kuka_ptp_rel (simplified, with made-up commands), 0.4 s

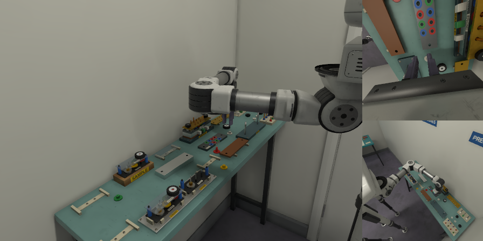R joints -26 92 91 105 89 89 11, 683 -221 882, 0 0 -100, 100 0 0, 23. Torso joints 622. Base. Camera 160 734 1347, 60 -70 -39, -78 -63 -5

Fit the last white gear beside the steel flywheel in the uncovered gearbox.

PTP_REL {A1 5.90, A2 -2.62, A3 3.25, A4 -5.58, A5 2.93, A6 -2.71, A7 -0.48}
